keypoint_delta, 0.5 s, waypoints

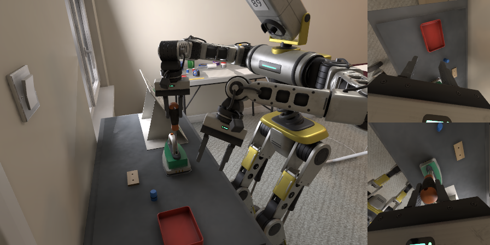R -47 328 758, 0 100 0, -100 0 -4, 33. L 57 383 549, -37 91 -18, -92 -32 24, 54. Base. Camera 574, -2 43 90, 100 4 0

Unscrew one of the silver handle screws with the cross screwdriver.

R501500502455500516543500483 L500500500 B500500500
